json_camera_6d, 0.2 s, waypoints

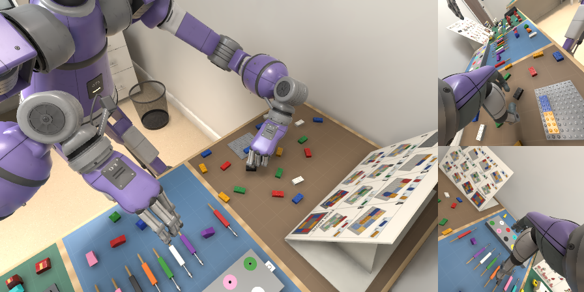R -124 116 478, 4 67 75, 85 37 -37, 96, tips 15 -12 123, 21 106 124, 4 106 125, -13 107 122. L 120 43 790, 3 66 75, 60 -61 51, 18, tips 17 -24 107, 17 -70 107, 6 -44 74, -10 -40 66. Base. Camera 655, -4 -66 -75
{"right": {"position": [-0.124, 0.116, 0.478], "rotation": [0.521, -0.649, 0.554, 0.853, 0.369, -0.369], "gripper": 0.096, "thumb": [0.015, -0.012, 0.123], "index": [0.021, 0.106, 0.124], "middle": [0.004, 0.106, 0.125], "ring": [-0.013, 0.107, 0.122]}, "left": {"position": [0.120, 0.043, 0.790], "rotation": [-0.797, -0.436, 0.419, 0.604, -0.609, 0.514], "gripper": 0.018, "thumb": [0.017, -0.024, 0.107], "index": [0.017, -0.070, 0.107], "middle": [0.006, -0.044, 0.074], "ring": [-0.010, -0.040, 0.066]}, "base": [0.000, 0.000, 0.000]}

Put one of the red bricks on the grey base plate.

{"right": {"position": [-0.124, 0.116, 0.479], "rotation": [0.520, -0.650, 0.554, 0.853, 0.368, -0.369], "gripper": 0.096, "thumb": [0.015, -0.012, 0.123], "index": [0.021, 0.106, 0.124], "middle": [0.004, 0.106, 0.125], "ring": [-0.013, 0.107, 0.122]}, "left": {"position": [0.146, 0.085, 0.755], "rotation": [-0.935, -0.240, 0.261, 0.353, -0.708, 0.611], "gripper": 0.017, "thumb": [0.017, -0.024, 0.106], "index": [0.017, -0.069, 0.108], "middle": [0.006, -0.044, 0.074], "ring": [-0.010, -0.040, 0.066]}, "base": [0.000, 0.000, 0.000]}
